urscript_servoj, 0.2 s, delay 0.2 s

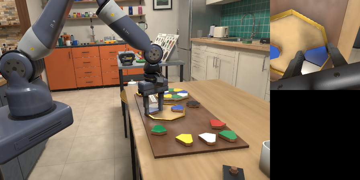R joints 55 46 89 0 44 67, 320 -377 36, 0 -1 -100, -84 54 -1, 55. Torso joints 492. Base. Camera -330 -664 348, 83 47 -30, 48 -88 -5
servoj([0.9669, 0.8059, 1.5598, -0.0001, 0.7692, 1.1757])
rq_move(128)
set_torso([0.492])
set_base([0.000, 0.000, 0.0000])

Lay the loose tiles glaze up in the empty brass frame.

servoj([0.9934, 0.7715, 1.5247, 0.0007, 0.8391, 1.1110])
rq_move(107)
